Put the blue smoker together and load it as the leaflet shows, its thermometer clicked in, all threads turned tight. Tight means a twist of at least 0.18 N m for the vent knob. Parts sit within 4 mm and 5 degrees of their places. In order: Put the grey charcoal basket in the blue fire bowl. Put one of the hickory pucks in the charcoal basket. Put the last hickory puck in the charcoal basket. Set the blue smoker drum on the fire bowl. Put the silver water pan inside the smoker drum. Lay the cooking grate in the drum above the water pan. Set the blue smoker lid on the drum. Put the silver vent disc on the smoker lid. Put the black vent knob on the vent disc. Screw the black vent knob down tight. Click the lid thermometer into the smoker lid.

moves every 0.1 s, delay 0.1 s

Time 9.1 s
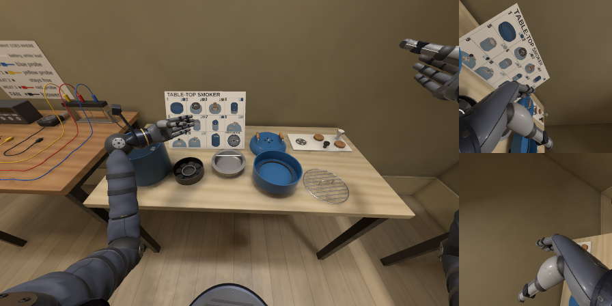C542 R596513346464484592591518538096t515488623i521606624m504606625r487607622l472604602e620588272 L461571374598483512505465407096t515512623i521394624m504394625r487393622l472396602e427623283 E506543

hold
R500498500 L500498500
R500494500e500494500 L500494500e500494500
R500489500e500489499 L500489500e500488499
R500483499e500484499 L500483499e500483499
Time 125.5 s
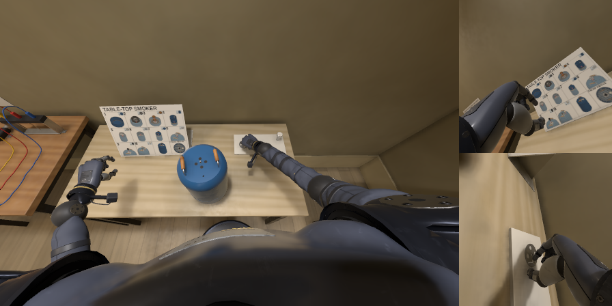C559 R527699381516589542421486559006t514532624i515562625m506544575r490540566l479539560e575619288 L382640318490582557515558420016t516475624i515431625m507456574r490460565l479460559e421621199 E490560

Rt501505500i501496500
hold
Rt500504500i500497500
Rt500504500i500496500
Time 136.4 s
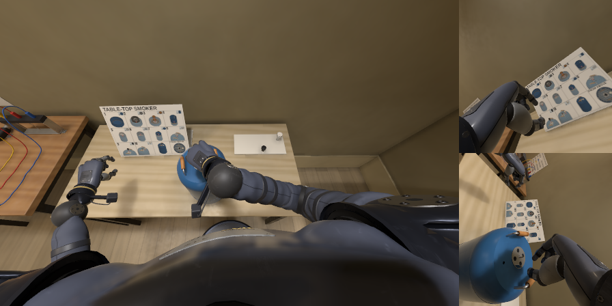C559 R478617313510589545416483551016t515526626i515570627m506543582r490540566l478539560e559625282 L382640318490582557515557420016t516475624i515431625m507456574r490460565l479460559e421621199 E490560

Rt501467496i505531496m500559537
Ri506518496m502546517
Rm502528503
Rm501511500
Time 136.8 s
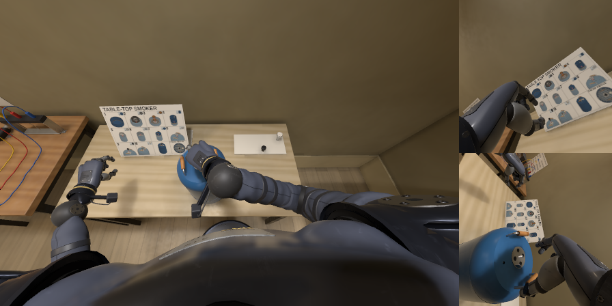C559 R478617313510589545416483551096t515490623i522604624m506599625r490540566l478539560e559625282 L382640318490582557515557420016t516475624i515431625m507456574r490460565l479460559e421621199 E490560

Rt500498500i501501500
hold
hold
hold
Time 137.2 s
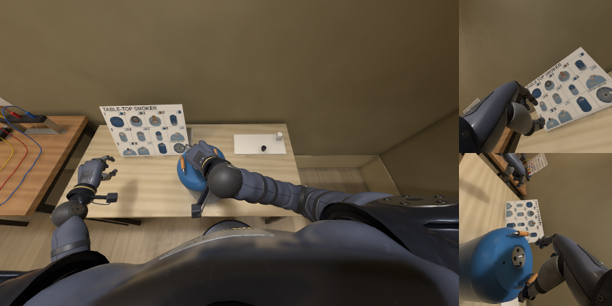C559 R478617313510589545416483551096t515487623i523606624m506607626r490540566l478539560e559625282 L382640318490582557515558420016t516475624i515431625m507456574r490460565l479460559e421621199 E490560

hold
R500490506499502501500t500508502i500487502m500491500
R502481514498504502500t500512501i500484501m500488499
R511485529496506502500t500511501i500486501m500489500
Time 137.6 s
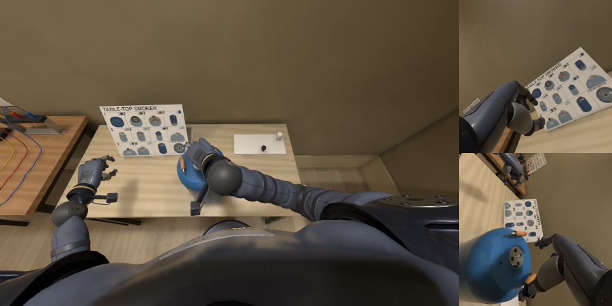C559 R479613316510589544418482554088t516494625i523595626m506599625r490540566l478539560e556624284 L382640318490582557515558420016t516475624i515431625m507456574r490460565l479460559e421621199 E490560

R523497542495508503500t499511500i500490500m500488500e515494512
R536511544495510504500t499512500i500489500m500488500e534496503
R545522539495510504500t500512500i500490500m500488500e544498491
R548529532495509503500t500511500i500495500m500488500
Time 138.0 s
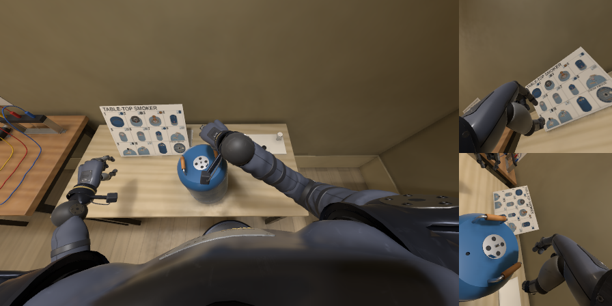C559 R492617333511593535426484566059t515509625i523581626m506584625r490540566l478539560e568623285 L382640318490582557515557420016t516475624i515431625m507456574r490460565l479460559e421621198 E490560

R548533527495509503500t500509500i500495500m500495500
R546536525495510504500t500503500m500495500
R545538526494510504500t500503500
R543540527494510504500i500498500m500497500
